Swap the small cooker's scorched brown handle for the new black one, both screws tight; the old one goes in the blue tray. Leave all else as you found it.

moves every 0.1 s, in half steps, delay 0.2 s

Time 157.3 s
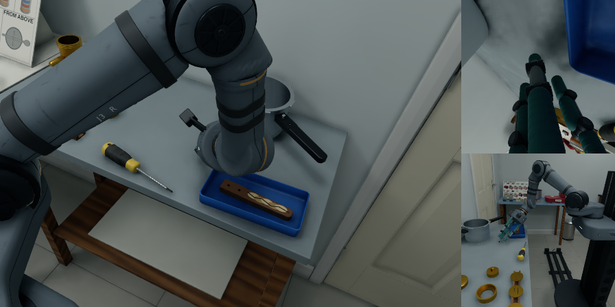C544 R504640401481564574516576438036e500537338

R493512528
R494510521
R496506512
R499506506
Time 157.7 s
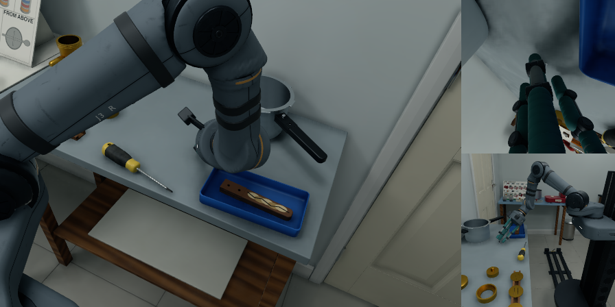C544 R503641405481564574516577438036e499538341

R501506503
R500506500
hold
hold
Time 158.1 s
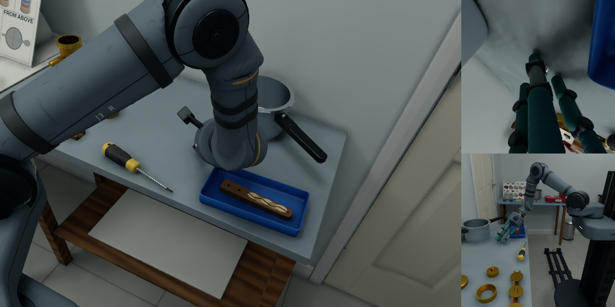C544 R503642407481564574516577438036e498540343

R500500500500502500472
R500496500
hold
hold
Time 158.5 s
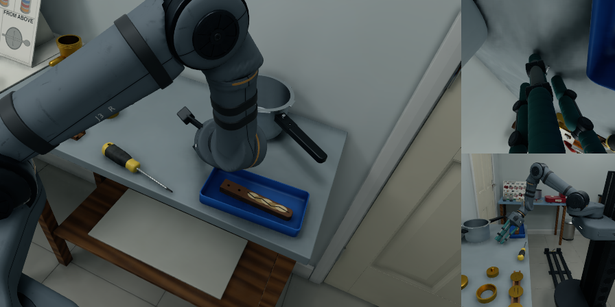C544 R503642407482564575516577438033e498540342

hold
hold
hold
hold
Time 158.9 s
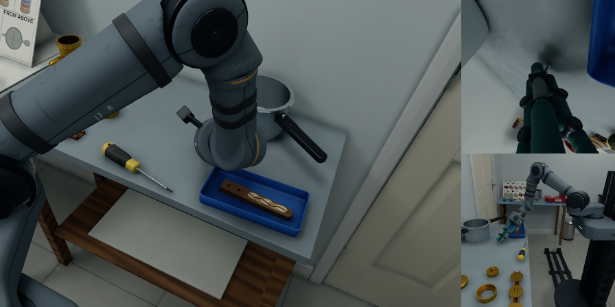C544 R503642407482564575516577438011e498539342

hold
R500486500
R505472496
R523460476
R547456457
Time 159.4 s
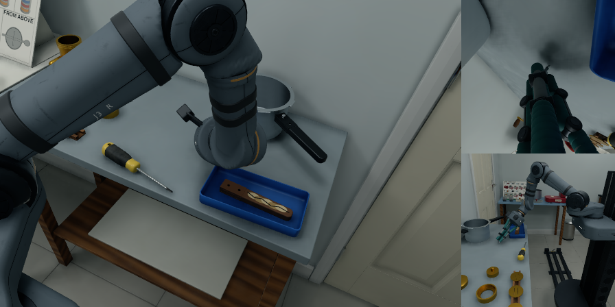C544 R503640407482564575516577438011e498539342

R575454451
R589456458
R597458469
R600458477
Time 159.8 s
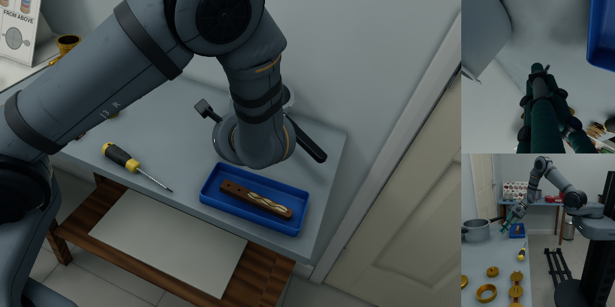C544 R515631398482564575516577438011e501531335

R601456482
R602456489
R601458505
R594464519
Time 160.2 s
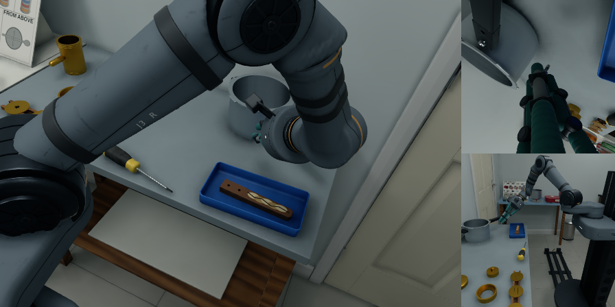C544 R536621393482565574516576437011e511529328

R566484529
R536502534
R512508524
R502504510
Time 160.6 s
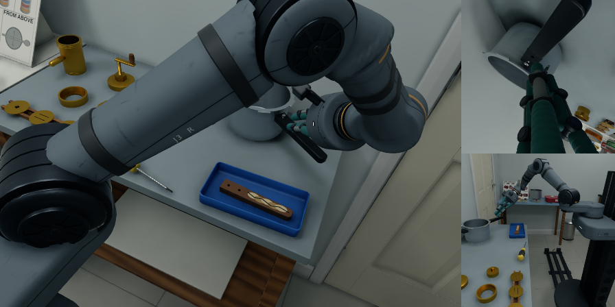C544 R553616397481565574516576437011e521533327

R500500500
hold
hold
hold
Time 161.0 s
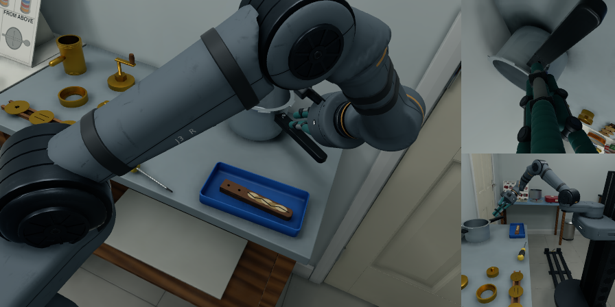C544 R554617399482564575516577438011e522535329

hold
R498500504
R494502520500498500500
R489504535
R491504536
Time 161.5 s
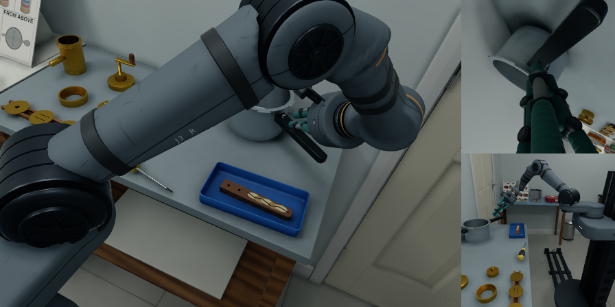C544 R554617400482564575516577438011e522535329

R494504524500500500500
R498504513
R500504504
R499504502
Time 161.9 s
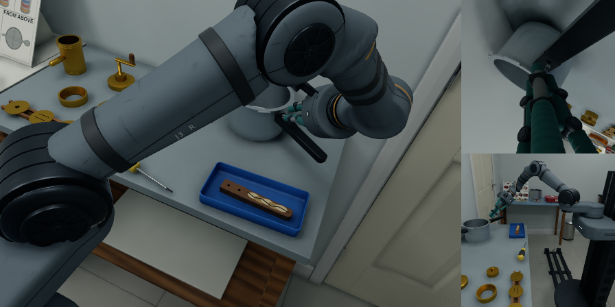C544 R552618406481564574516577438011e521537333

R498506499
R500506500
R500506500
hold
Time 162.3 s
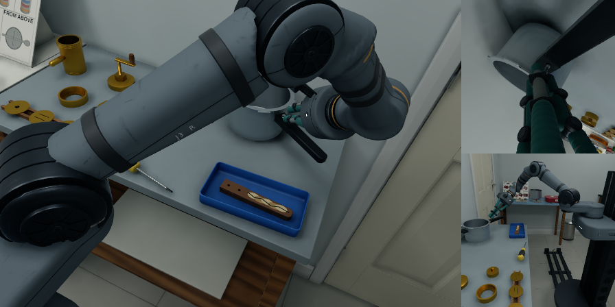C544 R552619406481564574516577438011e521537333

hold
hold
R500500500
R500496500
hold
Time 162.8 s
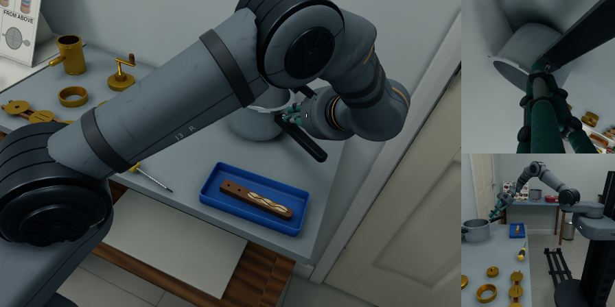C544 R552619406481564575516577438011e521538333

R499498502
R499504502
R499508502
R500506500
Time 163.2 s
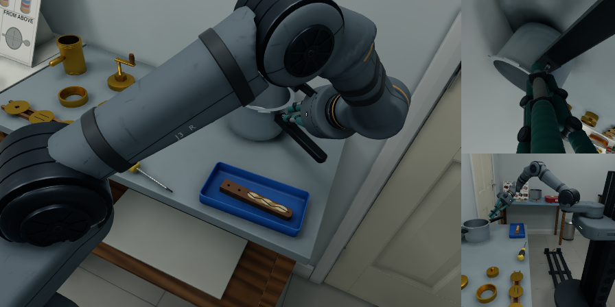C544 R552618407481564574516577438011e521537333

hold
hold
hold
R500500500
R500496500
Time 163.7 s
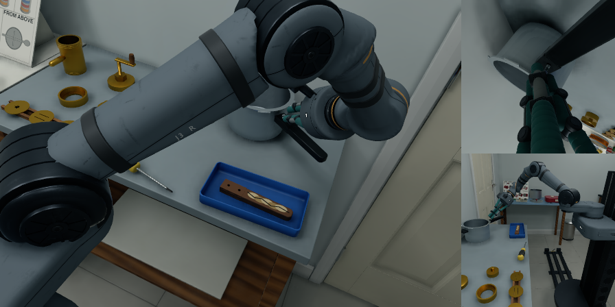C544 R552619407481564575516577438011e521538333

hold
R503498499
R503504499
R502508501
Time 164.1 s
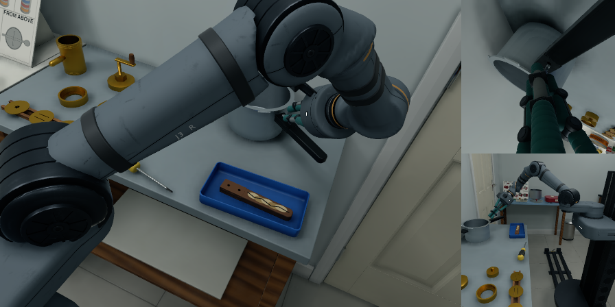C544 R552618407481564574516577438011e521537333

R500506500
R500502500
hold
hold
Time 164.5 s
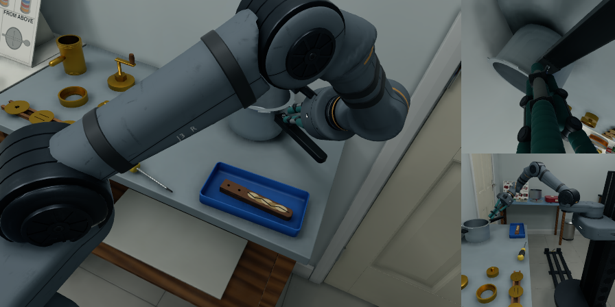C544 R552619407481564574516577438011e522538333

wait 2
R500502500
R500504500
R500504500
R500504500
hold
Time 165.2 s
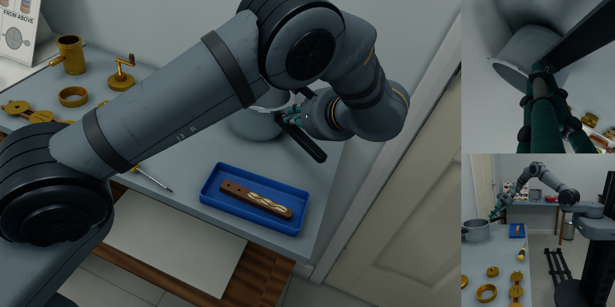C544 R552620407481564574516577438011e522538333

R500500500
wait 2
R500502500
R500504500
R500504500
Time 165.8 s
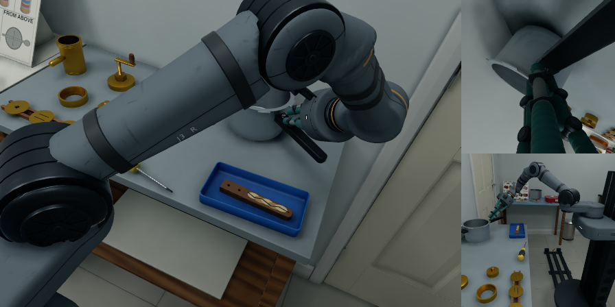C544 R552620407481564574516577438011e522538333

R500502500500500500510
R500500500500500500507
hold
R500500500
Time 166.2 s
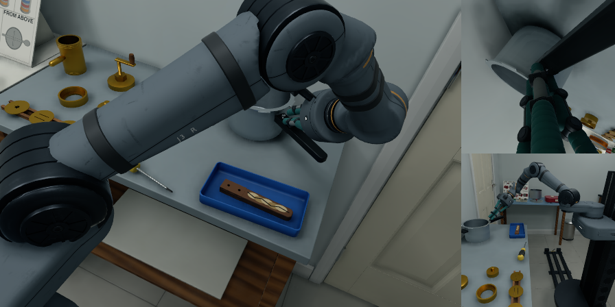C544 R552621407481564574516577438012e522539334

R501496498499500502503
R505486487
R508478475
R507482470
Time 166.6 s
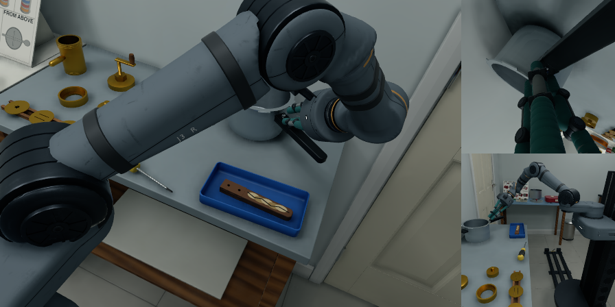C544 R552620407481564574516577438019e522538333

R504488475
hold
R499500497
hold
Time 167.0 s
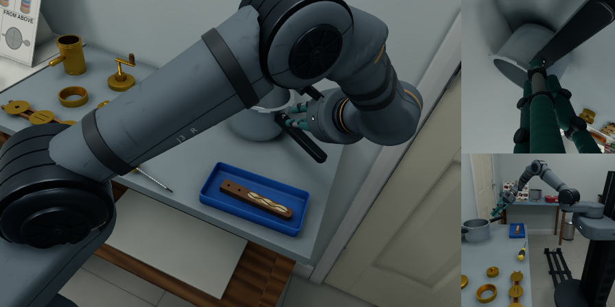C544 R553616401481564574516577438021e522535330

R500500500
R496500498499500497540
R475498492494494486540
R450496483487488473540
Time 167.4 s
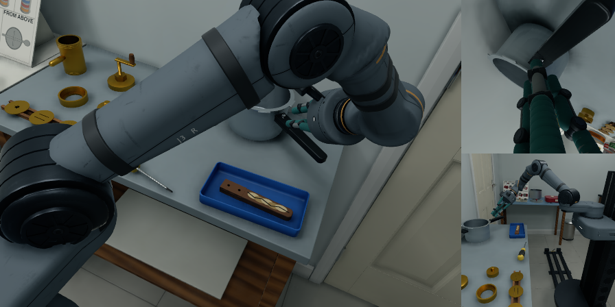C544 R553616401481564574516577438021e522535329

R421494475478480460537
R403496470472472450500
R396500476467468447500
R393506481463466450500
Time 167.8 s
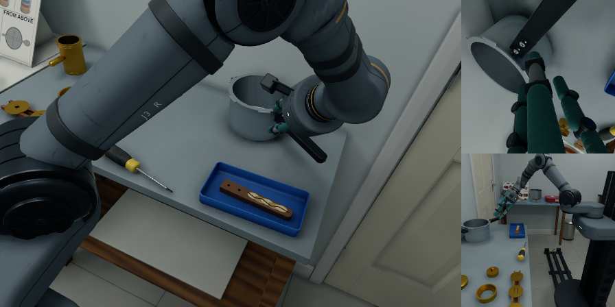C544 R541615397489575565539563433045e509526331

R395510486461464453500
R396512487460464455500
R399510491460464459500
R402510495461464462500
